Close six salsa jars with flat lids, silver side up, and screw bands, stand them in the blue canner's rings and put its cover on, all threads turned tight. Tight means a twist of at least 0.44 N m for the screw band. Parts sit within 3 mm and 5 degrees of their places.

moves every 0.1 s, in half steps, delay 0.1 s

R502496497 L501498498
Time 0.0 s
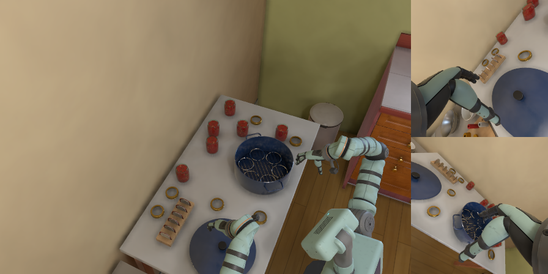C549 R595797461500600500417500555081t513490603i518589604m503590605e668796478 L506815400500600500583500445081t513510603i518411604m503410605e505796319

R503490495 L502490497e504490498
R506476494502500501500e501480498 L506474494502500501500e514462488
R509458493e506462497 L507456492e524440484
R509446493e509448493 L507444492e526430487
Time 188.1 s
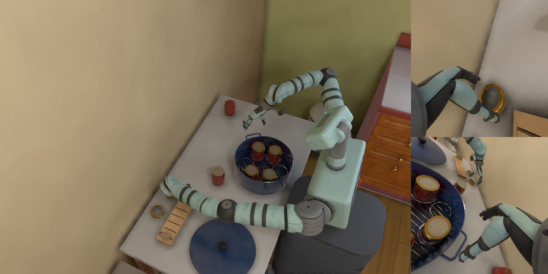C549 R551827548500600500403500476081t512490603i518589604m503590606e639786586 L446867484500600500536500407081t512507604i518414605m503414605e513812422

hold
hold
L505510496t500497501i500503500m500503500
L505524496t500491502i500502501
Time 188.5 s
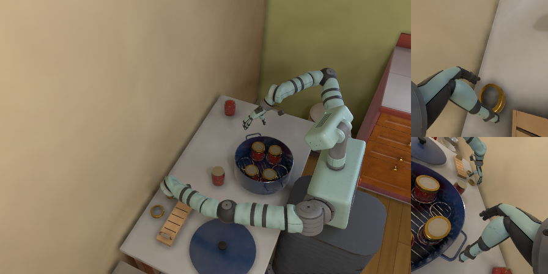C549 R551827548500600500403500476081t512490603i518589604m503590606e639786586 L446867484500600500536500407081t512507604i518415605m503414605e513812422

L505526496t500497500i500500499
L505522496t500497500i500501500m500502500
L505512496t500490501i500508501m500504500
Lt500502500i500501500m500501500
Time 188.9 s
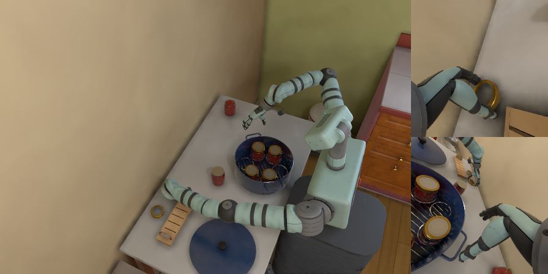C549 R550827548500600500403500476081t512490603i518589604m503590606e639786586 L446874484500600500536500407069t513500605i518419606m503418605e514816424

Lm500499500
hold
hold
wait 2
L504494498
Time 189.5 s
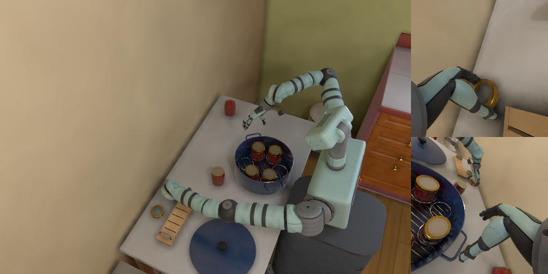C549 R551827548500600500403500476081t512490603i518589604m503590606e639786586 L446874484500600500536500407073t512504605i518418606m503417605e514815424

hold
hold
hold
Lt500496500i500505500m500506500
Lt500490500i500511500m500512500
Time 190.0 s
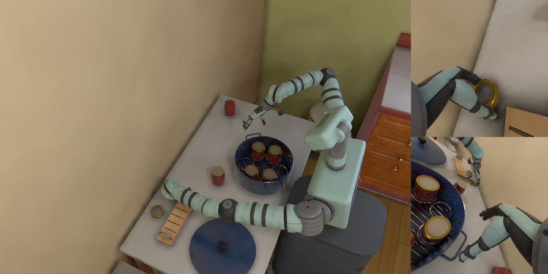C549 R551827548500600500403500476081t512490603i518589604m503590606e639786586 L446873484500600500536500407073t512503605i518418606m503418605e514815425

Lt500490499i500511499m500512500
Lt500491499i500504500m500505500
Lt500497500i500501500m500501500
Lt501487501i500507501m500503500
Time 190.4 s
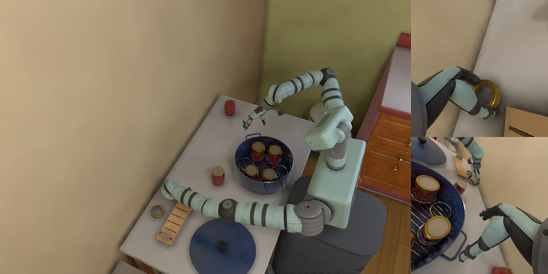C549 R551827548500600500403500476081t512490603i518589604m503590606e639786586 L446873484500600500536500407060t513498604i518425605m503426605e514815425

Lt501478500i499515500m500507499
Lt501475499i499516499m500508499
Lt501475498i499517499m500510499
hold
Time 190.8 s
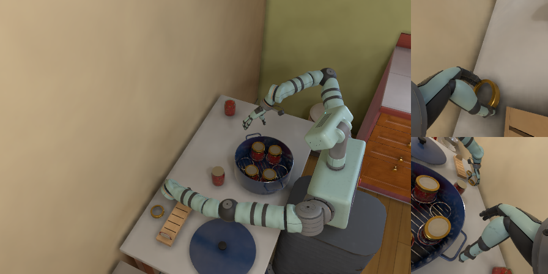C549 R551827548500600500403500476081t512490603i518589604m503590606e639786586 L446873484500600500536500407058t513497605i518426606m503426605e514815425

L506482497
L506460497
L511432497500502500500e488458472
L520402498
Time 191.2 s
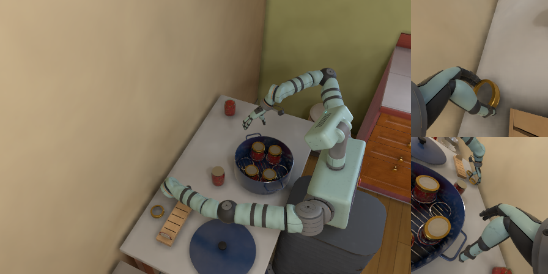C549 R550827548500600500403500476081t512490603i518589604m503590606e639786586 L447866484500600500535500406058t513497605i518426606m503427605e512810420

L539388500500504500500
L563392502501506498500
L585412508501506498500
L605440518500506500500
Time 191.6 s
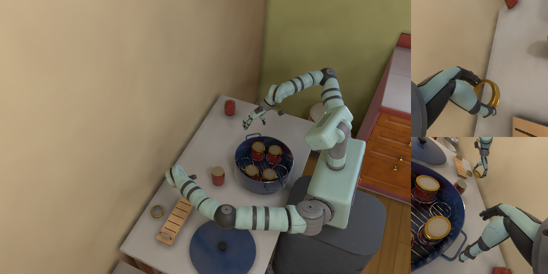C549 R551827548500600500403500476081t512490603i518589604m503590606e639786586 L456846485499600500533500405058t513497605i518426606m503427605e511799409

L618466525499508497500e508450467
L622486530499508497500e506460485
L621500534501506498500
L618508539501506498500
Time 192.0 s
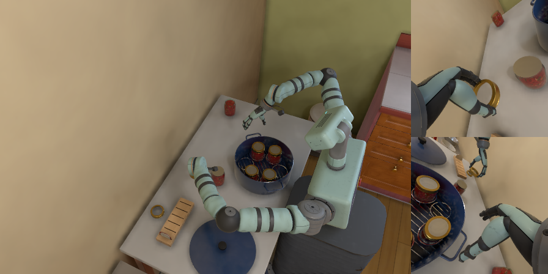C549 R551827548500600500403500476081t512490603i518589604m503590606e639786586 L484841492499600500528500404058t513497605i518426606m503427605e512786400

L603514537499508497500
L583520533501508498500
L558524525501506498500
L531522511500504500500t500475497
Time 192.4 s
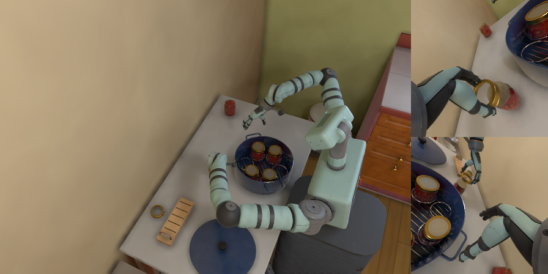C549 R551827548500600500403500476081t512490603i518589604m503590606e639786586 L502845500500600500523500403058t513497605i518426606m503427605e512785405

L512516503500504500500
hold
hold
hold
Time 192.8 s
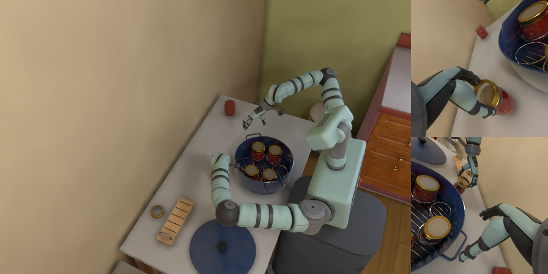C549 R551827548500600500403500476081t512490603i518589604m503590606e639786586 L504848500500600500521500402058t512497605i518426606m503426605e512786406

L501498498
hold
L501498498
L498500499
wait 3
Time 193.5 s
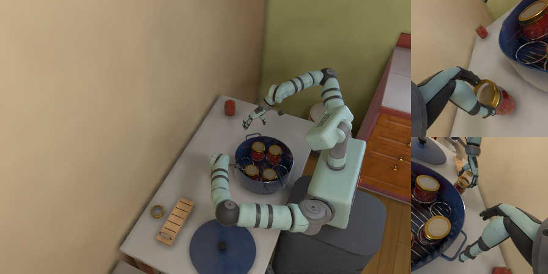C549 R551827548500600500403500476081t512490603i518589604m503590606e639786586 L503848500500600500521500402058t512497605i518426606m503426605e512787406

L507502492512500512500
L510508487523500520500
L510508487521500519500
L507508492515500514500
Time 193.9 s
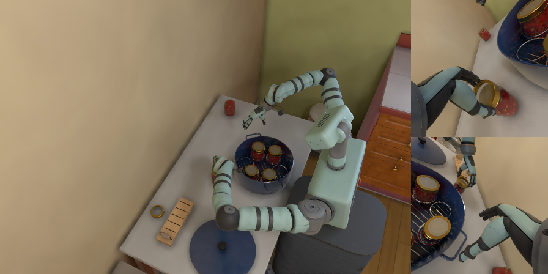C549 R551827548500600500403500476081t512490603i518589604m503590606e639786586 L504850499490599510521512403058t512497604i518426606m503426605e512788402

L501506498508500507500
L497504505502500501500
L496504507494500494500
L495504504490500489500e501478526
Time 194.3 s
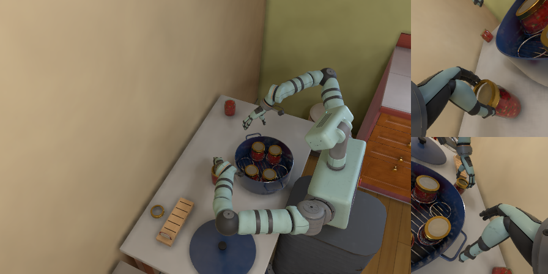C549 R550827548500600500403500476081t512490603i518589604m503590606e639786586 L504852500487598514520516403058t512497604i518426606m503426605e511792400

L496502502487500487500
L499502502487500487500
L502500501490500489500
L504500498492500493500
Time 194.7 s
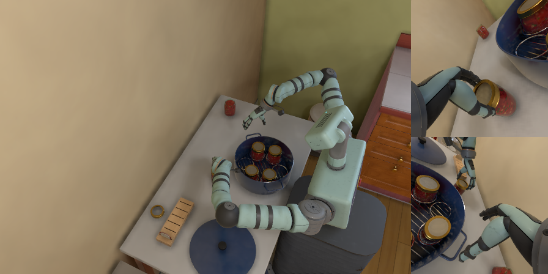C549 R551827548500600500403500476081t512490603i518589604m503590606e639786586 L503853501497600504521504402058t512497604i518426606m503427605e512787406

L504498498495500497500t502475498i499517498m501510498
L502496497498500499500
hold
hold
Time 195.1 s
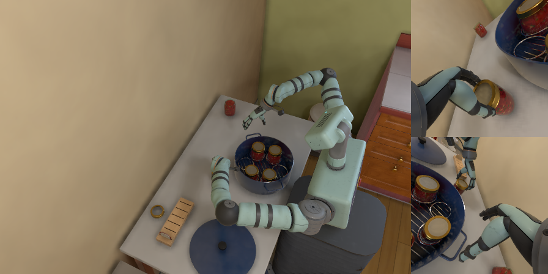C549 R551827548500600500403500476081t512490603i518589604m503590606e639786586 L503853500499600501521502402058t512497605i518427605m503427605e512787407

hold
hold
R495488492500484500500t500503501 Lt501486500i500508500m501504500
R485480482500464500500t500508502i500497501m500498500 Lt500499500i500500501m500500501
R462486459500448500500t500502501i500498501 L501494498t500501500i500499500m500499500
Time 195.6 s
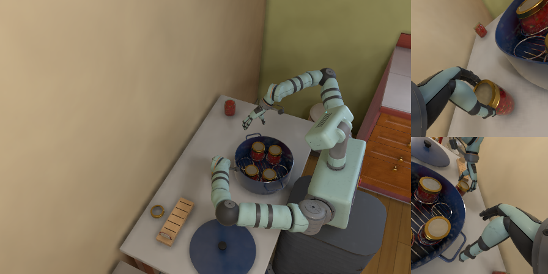C549 R550826547500600500405500468081t512492604i518589604m503590606e638786586 L503853500499600502521502402059t512498605i518427605m503427605e512787407

R440496437500438500500t500503501m500499500 L501490498t500501500i500499500m500499500
R425510423500436500500t500498500i500499501m500498500 L499472497t500502500i500498499m500498499
R417522416500440500500 L500450496502498497500t500502500i500497500m500497500
R416526414499446502500 L494440490515492479500t500508500i500491500m500490500
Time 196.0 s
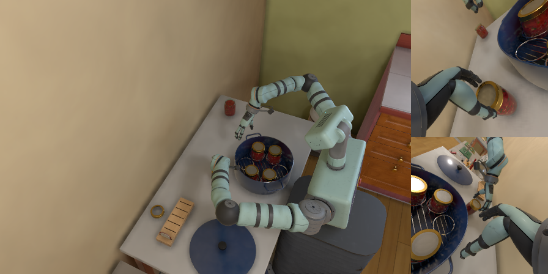C549 R533828531501600500434501425080t512494604i518586605m503587605e611795582 L503848500500600502522502402065t512501604i518423605m503424605e512784405

R419530413501450503500 L487444483529488459500t501510499i500490500m500486500
R419534413502450501500 L476474474534484446500i500491499
R417536416502448501500 L465510468534482441500i500495499
R422540424501446503500 L459542464532482442500
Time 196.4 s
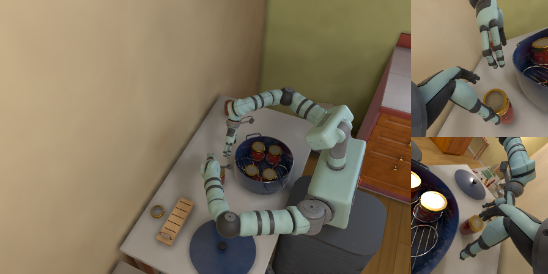C549 R515835513501600500468501405081t512493604i518586605m503586605e585803565 L499842497533591526536514408081t513510603i518412604m503411605e512795393

R433540433501444503500 L460560465529482443500
R451538448501448503500 L466568471528482440500e516634484
R467532465501454503500 L476570477525482438500e527640497
R483524481501466503500 L493564489521482436500e535632511
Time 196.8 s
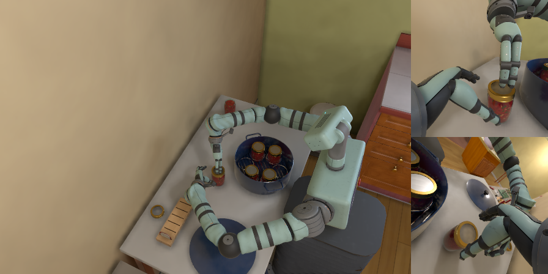C549 R503844500501600500507500400081t512493604i518586605m503586605e568806541 L492855491563560549554512416081t513511603i518412605m503410605e515822389

R497518494502478501500 L511554504518482438500e542616520
R503508502 L537542524511488458500e538588522
L552532538504494481500e529562522
L549520538e521544519
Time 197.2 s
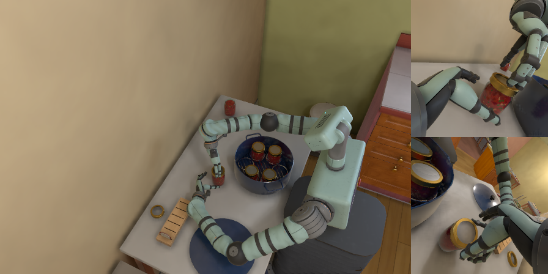C549 R502847499500600500517500402081t512493604i518586605m503586605e566806535 L498864495573533560563500422081t513511603i518412605m503410605e523841392

R504498500500500500500 L537512528
L520504514
L507500504
hold
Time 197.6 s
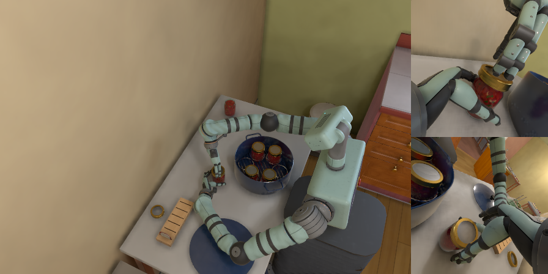C549 R502847499500600500518500402081t512493604i518586605m503586605e566806534 L502867499573533560563500423081t513511603i518412605m503410605e525845393

hold
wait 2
R507496504 L503496502
L505494503
hold
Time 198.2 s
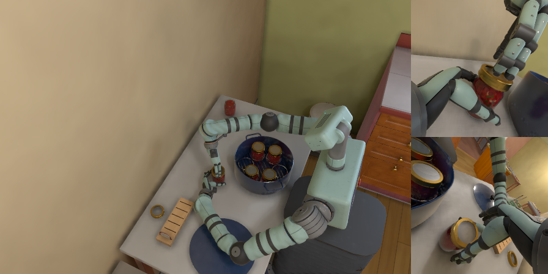C549 R502847500500600500517500402081t512493604i518586605m503586605e566806535 L502866499573533560563500423081t513511603i518412605m503410605e525845394

hold
hold
R511510502t500502501i500497501 L507498504t500490501i500506501m500506500
R515524502499498502500t500508502i500495501m500498500 L510500506t500485501i500511501m500511500
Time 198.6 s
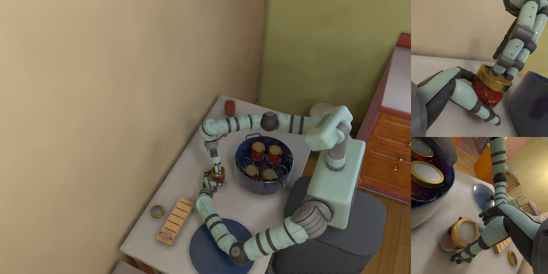C549 R502848500500600501517500402080t512493604i518585605m503586605e567807536 L503866499573533560563500423081t513508604i518414605m503412605e525845394

R514526504t500503500i500498500 L509500505t500485501i500511500m500512500
R512522503t500503501i500499500m500499500 Lt500489500i500496499m500512500
R509512501t501511501i500493501m500496500 Lt500496500i500497500m501500500
Rt500499500i500499500m500499500 Lt500487500i499505501m500502500
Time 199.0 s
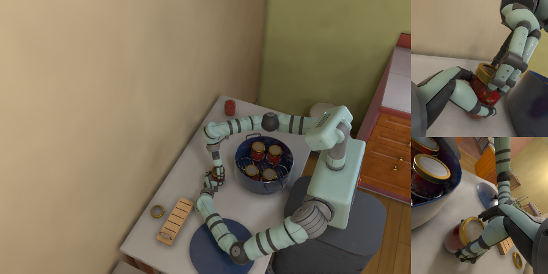C549 R504853500500600500518500402070t513500606i518581606m503584605e568811538 L504867500573533560563500423065t513497604i518417606m503422605e525845394

Rt500507501i500495501m500497500 Lt501478499i499515501m500506500
Rt501516501i499491501m500495500 Lt501476498i500515501m500508500
Rt501518501 Lt501475497i500515500m500511499
Rt501511500i500495500
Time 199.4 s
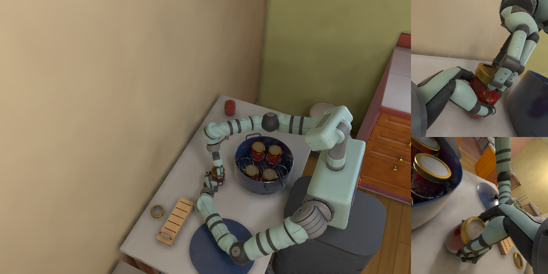C549 R504853500500600500518500402061t512504606i517576607m503579605e568811538 L504867500573533560563500422060t513495605i518423606m503422605e525845394

R503496499499502502500t501516499i500490500m500497500 Li499513500
R501496498499506502500t502518499i500488500m500496500 Lt501474496i499512500
R501496498500514500500t502520498i499486499m500494500
R503496499500526500500i499486499
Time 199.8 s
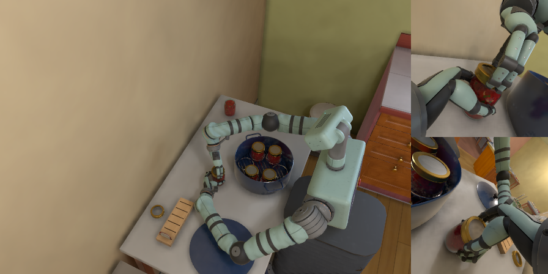C549 R504853500499600500515500401059t512505606i518576607m503578605e568811539 L504867500573533560563500422060t513495605i518423606m503423605e525845394

R503496499500550500500t502520498i499485499
R504496500500582500500t502521498
R504496500499600502500
R504496500499606502500
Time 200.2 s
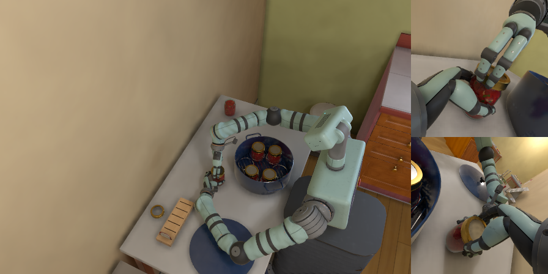C549 R504854500500600501468501405058t512505605i518575606m503577605e574813550 L504867500573533560563500422060t513495604i517423606m503422605e525845394

R503496499497606501500
R501496498497606501500
R501496498498606499500
R501496498498608499500
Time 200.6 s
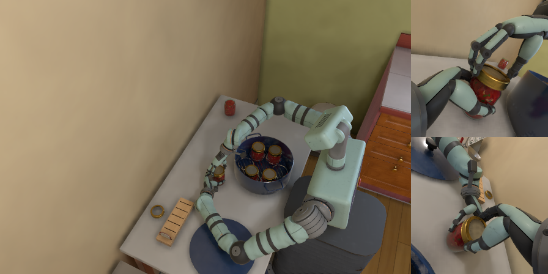C549 R504854500500600500406500466058t512506605i518576606m503577605e579804559 L504867500573533559563500422060t513494604i517422606m503422605e525845394

R501496498499608502500
R500494500500608500500
R500494500500608500500
R500496500501608498500
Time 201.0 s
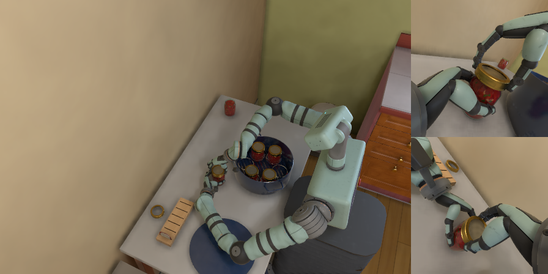C549 R504854500499600499410500544058t512506605i518576606m503577605e572797548 L504867500573533559563500422060t513495604i517423606m503422605e525845394

R502496501501608498500
R503496502501608498500
R503494502500584500500
R503494499502540501500
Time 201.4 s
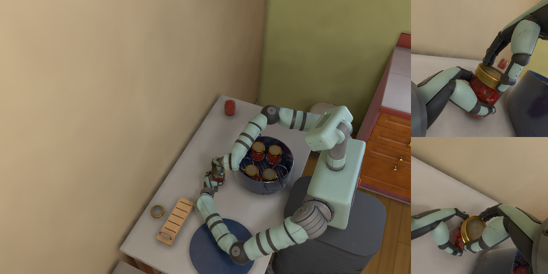C549 R503854500499600499459500591058t513506605i519576606m503577605e566792533 L504867500573533559563500422060t513495604i517423606m503422605e525845394

hold
R505494503500502500500
hold
hold
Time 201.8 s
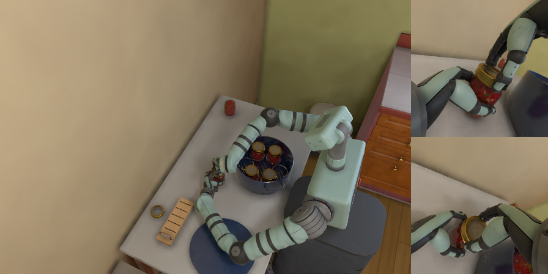C549 R503854500499600500469500595058t513506605i519576606m503577605e564791527 L504867500573534559563500422060t513495604i518423606m503422605e525845394

R503496499500498500500t500510500i499492500m500497500
R503496499500496500500t501500500i500500501m500499500
R503494502500494500500t500499500i500501500m500501500
R503494502500490500500t500499500i500501500m500502500
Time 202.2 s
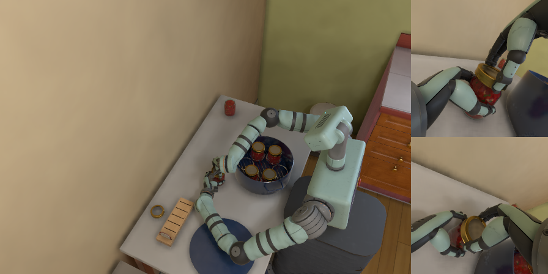C549 R503854500499600500467499594061t514504605i519578606m503578605e564791527 L504867500573533560563500422060t513495604i517423606m503422605e525845394

R504496500500478500500t499499500i500502500m500503500
R504496500500464500500t499498500i500503500m500503500
R504498500498436499500t499493500i500506500m500506500
R504498500498408499500t499492500
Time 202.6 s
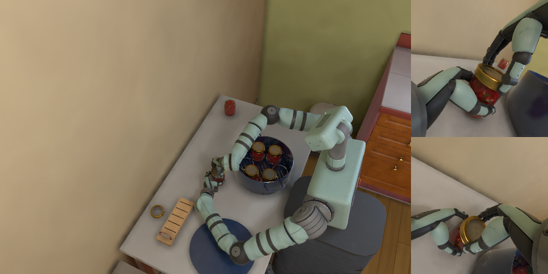C549 R503854500500600500439500580070t513500606i519582606m503582606e567793536 L504867500573533560563500423060t513494604i517423606m503422605e525845394

R503498502500396500500i499503499 Lt500475497i501513501
R503498502499394502500t500497499
R504498500499394502500
R504496500500394500500i500503499
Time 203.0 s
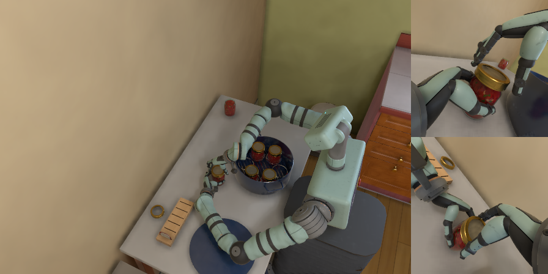C549 R504854500500600500401500513077t513494605i518582606m503585606e575802554 L504867500573533560563500423060t513495604i518422606m503422605e525845394

R504496500500394500500
R502496501497394501500
R502496501497394501500
R502498501497394501500
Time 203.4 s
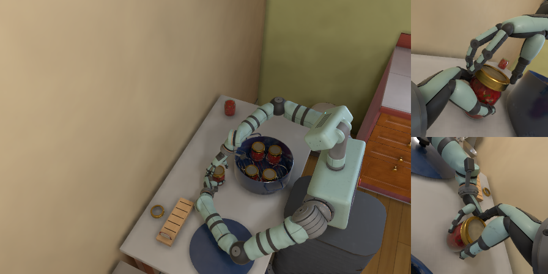C549 R504854500500600501422500437078t513493604i518583606m503585606e580808560 L504867500573533560563500423060t513495604i518422606m503422605e525845394

R502498501500394500500
R503496499500394500500
R504496498500394500500
R504496498499400502500
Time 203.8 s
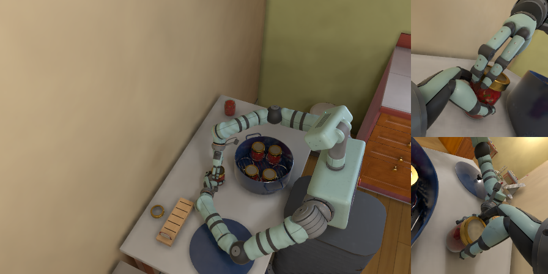C549 R504854501500600500481500402078t513493604i518583606m503585606e575813552 L504867500573533560563500423060t513495604i518422606m503422605e525845394

R504496498499438502500
R505496499502478501500
hold
hold
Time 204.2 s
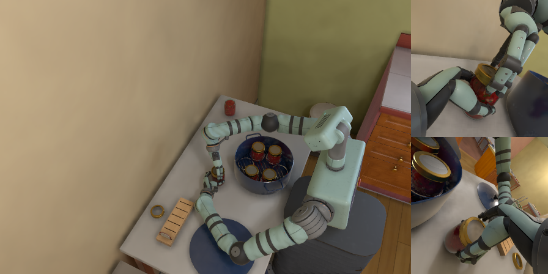C549 R504854500499600499519500402078t513493604i518583606m503585606e568811538 L504867500573533560563500423060t513495604i518422606m503422605e525845394

R503498502500506500500t500504500i500502499m500498500
R502498501500510500500t500509500i500496499m500492500
R502496501500520500500t500512500i500493499m500489500
R503496502500536500500t500512500i500493499m500489500
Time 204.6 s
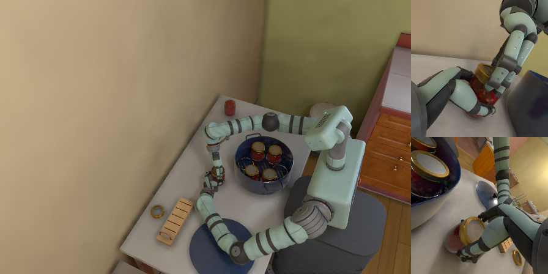C549 R503854500499600500510500401064t513501604i518578606m503578606e569812541 L504867500573533560563500423060t513495604i518423606m503422605e525845394

R504498500500566500500t500499500i500492499
R504498500500594500500t501505500i500499500m500499499e545498577
R503498502500604500500t502516500i500494501m500497500
R503496502499606502500t503527498i499489500m500494499
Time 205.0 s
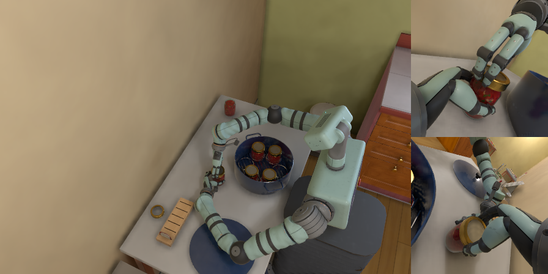C549 R504854500500600501450501413060t512503604i518576606m504576605e577811556 L504867500573533559563500422060t513495604i518422606m503422605e525845394

R503496499499606502500t502527497i499484500m500491499
R502498497497606501500i499483499m500489499
R502498497497608501500
R501496498497608501500
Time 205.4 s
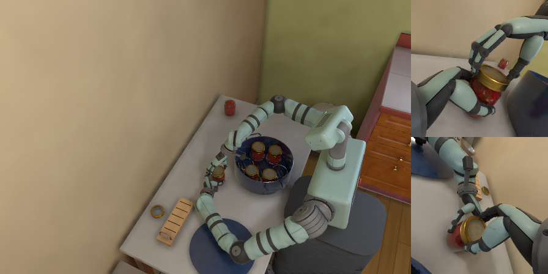C549 R504854500500600500403500476058t512505605i518575606m503576605e579801559 L504867500573533559563500422060t513495604i518422606m503422605e525845394

R500496500500608500500
R499498502500608500500
R500496500502608501500
R502496501503608499500
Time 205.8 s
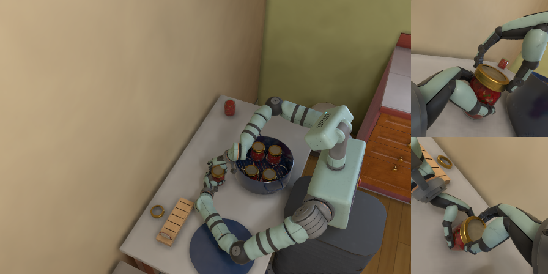C549 R503854500499600499415500553058t512505605i518575606m503575605e570794545 L504867500573533559563500422060t513495604i518422606m503422605e525845394

R502496501501608498500
R502496501500600500500
R502496501502562501500t503527497m500491499
R504496500502522501500
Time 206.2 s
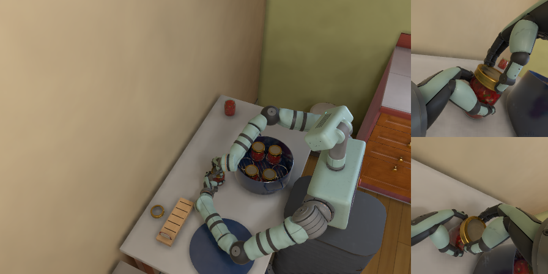C549 R503854500500600500467500594058t512504605i518575606m503575605e565790527 L504867500573533559563500422060t513494605i518422606m503422605e525845394

hold
hold
R503496502500498500500t502520498i499489500m500493499
R502496501500496500500t501507500i500496500m500498500
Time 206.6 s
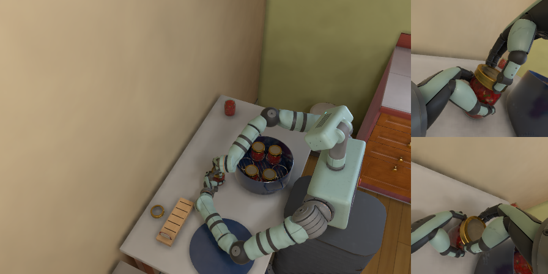C549 R503854500499600500468500595058t513504605i518575606m503575605e564790527 L504867500573533559563500422060t513495605i518422606m503422605e525845394

R502496501500494500500t500499500i500501500m500501500
R504496500500490500500i500501500m500501500
R504496500500478500500t499499500i500502500m500502500
R503496499500464500500t499499500i500502500m500503500
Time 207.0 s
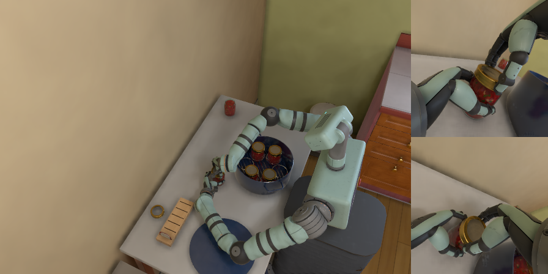C549 R503854500500600500459500591063t513502605i518577605m503577605e565790529 L504867500573533560563500423060t513495605i518422606m503422605e525845394

R503496502500436500500t499495500i500506500m500506500
R504498500500408500500t500493500i500506500m500506500
R504498500499396502500
R504498500499394502500e541536584
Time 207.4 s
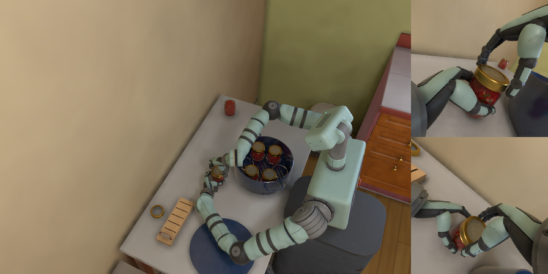C549 R503854500500600500419500559074t513496605i518583605m503582605e568793541 L504867500573533560563500423060t513495605i518422606m503422605e525845394

R504496500500394500500
R504496500500394500500
R503496502497394501500
R502498501497394501500 Lt502475497i499513500
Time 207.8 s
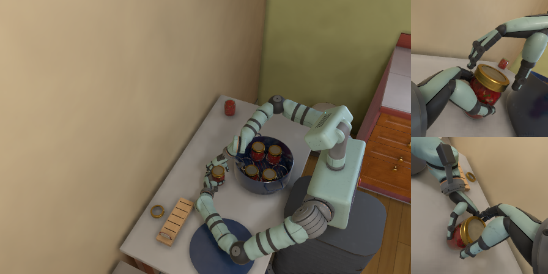C549 R504854500500600501404500473077t513494604i518584605m503583605e579802559 L504867500573533560563500423060t513495605i518422606m503422605e525845394

R502498501500394500500
R502496501500394500500
R503496499497394501500
R502498501497394501500
